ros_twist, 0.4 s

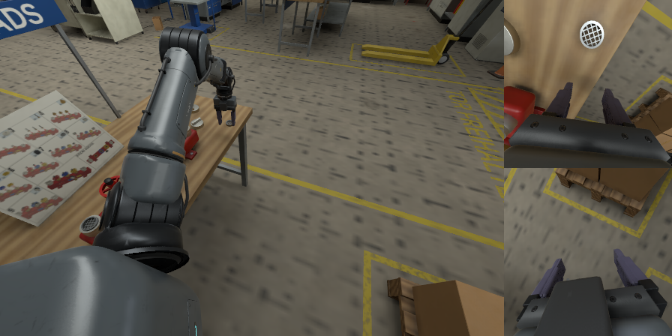R 348 -219 698, 48 0 -88, 0 -100 0, 94. L 252 803 898, -6 -14 -99, 92 -39 0, 56. Base. Head 75 52. Camera 180 73 1450, 16 60 -78, 96 -26 0

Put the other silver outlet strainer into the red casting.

right_twist: {linear: {x: 0.000, y: -0.001, z: -0.021}, angular: {x: 0.00, y: 0.00, z: 0.00}}
right_gripper: {position: 0.094}
left_twist: {linear: {x: -0.001, y: 0.000, z: -0.022}, angular: {x: 0.00, y: 0.00, z: 0.00}}
left_gripper: {position: 0.056}
cmd_vel: {linear: {x: 0.000, y: 0.000}, angular: {z: 0.000}}
head: {pan: 0.00, tilt: 0.00}
